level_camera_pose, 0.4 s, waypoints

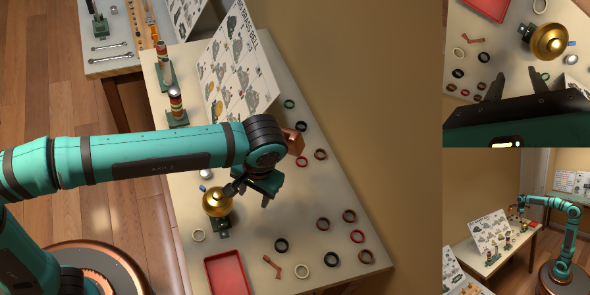R 77 834 456, 0 100 1, -84 -1 54, 51. Camera 959, 0 81 58, 100 0 0
R519708364500600501416499554051

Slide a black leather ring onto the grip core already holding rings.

R538725345500600500410500543051
